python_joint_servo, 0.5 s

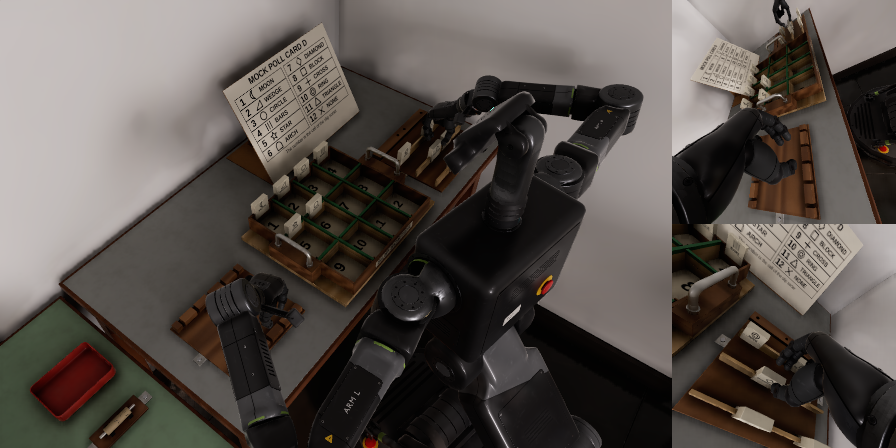R joints 87 85 -93 114 71 -46 24, 450 -383 87, 1 0 -100, 98 20 1, 28, tips 15 25 125, 24 68 126, 6 68 125, -10 40 66, -22 39 59. L joints 102 113 -90 134 115 -68 -39, 255 347 165, 1 0 -100, -54 84 0, 30, tips 15 -25 124, 24 -70 125, 7 -69 125, -10 -41 66, -22 -39 60. Torso joints 256. Base. Camera -261 634 1150, 48 -42 -77, -66 -75 1
right.servo_j([1.525, 1.482, -1.619, 1.985, 1.243, -0.811, 0.423])
right.gripper.move(0.028)
right.move_thumb(0.015, 0.025, 0.125)
right.move_index(0.024, 0.068, 0.126)
right.move_middle(0.006, 0.068, 0.125)
right.move_ring(-0.010, 0.040, 0.066)
right.move_little(-0.022, 0.039, 0.059)
left.servo_j([1.785, 1.964, -1.568, 2.334, 2.013, -1.181, -0.679])
left.gripper.move(0.030)
left.move_thumb(0.015, -0.025, 0.124)
left.move_index(0.024, -0.070, 0.125)
left.move_middle(0.007, -0.069, 0.125)
left.move_ring(-0.010, -0.041, 0.066)
left.move_little(-0.022, -0.039, 0.060)
torso.move(0.256)
base.move(0.000, 0.000, 0.000)

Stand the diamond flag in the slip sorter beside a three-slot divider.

right.servo_j([1.464, 1.454, -1.648, 1.963, 1.165, -0.744, 0.472])
right.gripper.move(0.020)
right.move_thumb(0.015, 0.032, 0.123)
right.move_index(0.024, 0.064, 0.125)
right.move_middle(0.006, 0.065, 0.125)
right.move_ring(-0.010, 0.040, 0.065)
right.move_little(-0.021, 0.039, 0.059)
left.move_thumb(0.015, -0.024, 0.124)
left.move_middle(0.006, -0.069, 0.125)
left.move_ring(-0.010, -0.040, 0.065)
left.move_little(-0.021, -0.039, 0.060)
